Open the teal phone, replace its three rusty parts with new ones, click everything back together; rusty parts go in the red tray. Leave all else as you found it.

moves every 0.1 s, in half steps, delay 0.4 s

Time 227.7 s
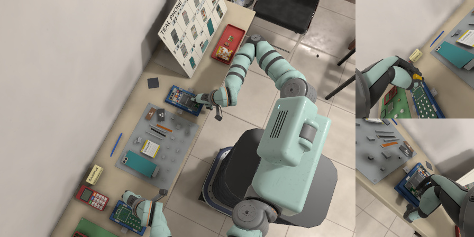C573 R524807354505600498410505544028t513512590i513567592m505536562e580774409 L457782256500600500590500456005t512469604i522452606m505453605e510727179

R507512501
R504514500
R504518500
R504522500
R504522498
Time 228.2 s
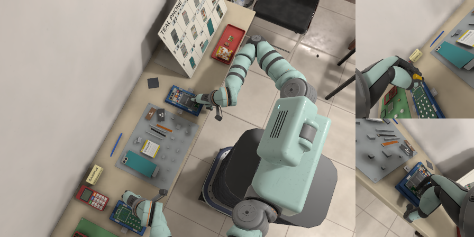C573 R524808354504600497410505544028t513512590i513567591m505536562e581775409 L457782255500600500590500456005t512469604i522452606m505453605e510727179

R505520497i499501504
R505512497497500495500i499501505
R505500497i499501506
R505488497i499501506
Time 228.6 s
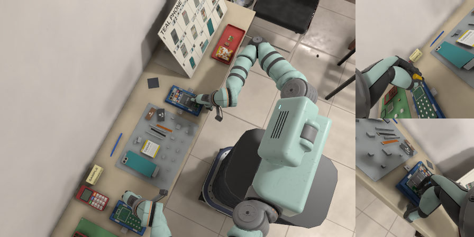C573 R524810355502600498410503544027t513512590i514567588m505536562e583776408 L457781255500600500590500456005t512469604i522452606m505453605e510727179

R504478500i499501505
R504476500
Ri500500499
Ri500499497
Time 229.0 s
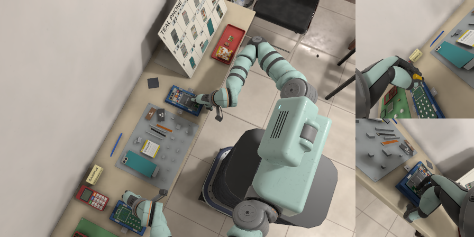C573 R524809354503600498410504544028t513512590i513567591m505536562e583776409 L457782255500600500590500456005t512469604i522452606m505453605e510727179

hold
hold
R491486509501490502500 L507506525
R483474517501480502500e519500507 L514514553
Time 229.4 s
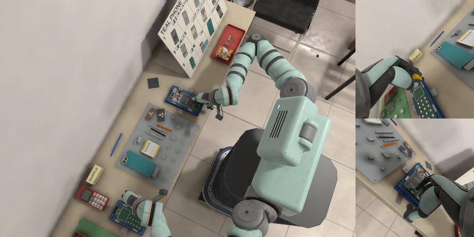C573 R524806354505600497410505544028t513512590i513568594m505536562e581773409 L457781256500600500590500456005t512469604i522452606m505453605e510727179

R488470527501474502500 L517520574
R498472538499470503500 L520526586
R509476542499468503500 L522528591
R518482543502466504500 L522526591t501487496m500506497
R525484546502466504500 L520526590t501485495i497510496
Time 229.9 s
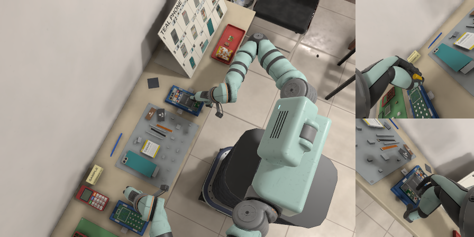C573 R522803356504600498407505537028t513512590i513567592m505536562e583772410 L458783261500600500590500456005t512469604i522452606m505453605e506730181

R529486548502468504500 L519526588t502483494m500507496
R529486548501468502500e582478511 L520526586
R528486546501468502500 L518528578m499508496
R523488540502472504500 L515528557
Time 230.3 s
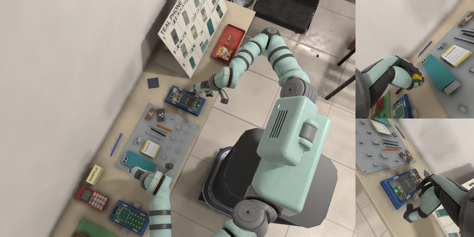C573 R523798365503600499401503514028t513512590i513567592m505536562e597769415 L462790280500600500590499456004t512469604i522452606m505453605e492741196

R518490529502478504500 L511528533
R511494515 L506516513t503487495i497509496m500506497
R505496502500496500500 L501504502t503490497i497508497m501505498
hold
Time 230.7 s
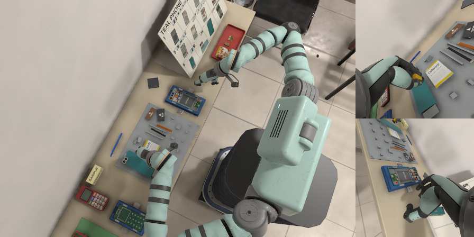C573 R529796376501600500401501489028t513512590i513567592m505536562e614763417 L466796299500600500590499456004t511469604i522452606m505452605e483749214

hold
hold
hold
hold
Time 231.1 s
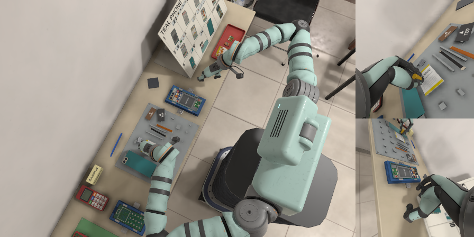C573 R532795380500600500402500479028t513512590i513567592m505536562e621760416 L467801304500600500590500456004t511469604i521452606m504453605e482753219

L500496496
hold
hold
hold
Rt504508501i503496502m499499495
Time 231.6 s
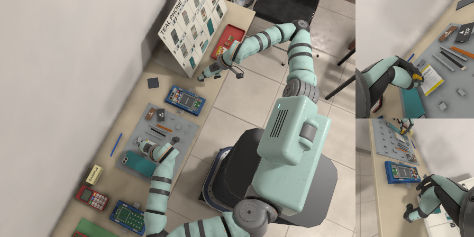C573 R532795380500600500402500479028t513512590i513567592m505536562e621760416 L467801304500600500590500456005t512469605i521452606m505453605e482753219

Rt505513501
Rt505513501i503496502m499499495
Rt504513500i502496502m500499496
Rt504513499i502496502m500498496
Rt504513498i501496502
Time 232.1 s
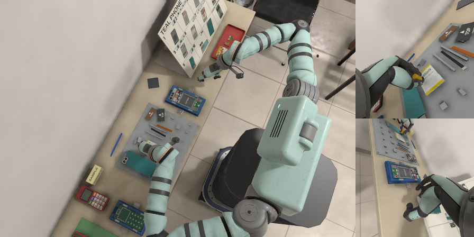C573 R532795380500600500402500479023t515515591i514565593m505536560e621760416 L467801304500600500590500456005t512469605i521452606m505453605e482752218

Rt503513497i500496502
Rt503513496i500496502
Rt503513495
Rt502512494i500499502
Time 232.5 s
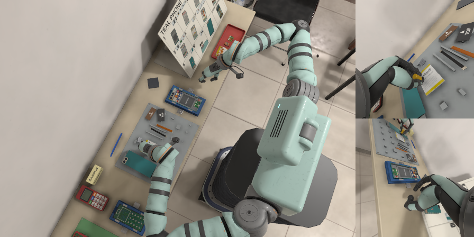C573 R532795380500600500402500479004t520531591i517561595m504534554e621760416 L467801304500600500590500456005t512469605i521452606m505453605e482752218

Rt502512493i500501502
Rt502512492i500502502
Rt502511492i500502502 L501500497
Rt501510493i500503502 L501508497
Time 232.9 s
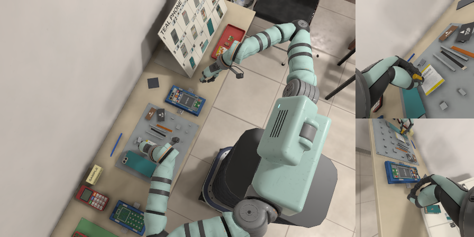C573 R532795380500600500402500479000t524547587i517556598m504533553e621760416 L467801304500600500590500456005t512469605i521452606m505453605e482752218

Rt501509493 L501514497
Rt500506495i500503502 L501512497
Ri500503501 L501510497
Ri500502501 L502508499
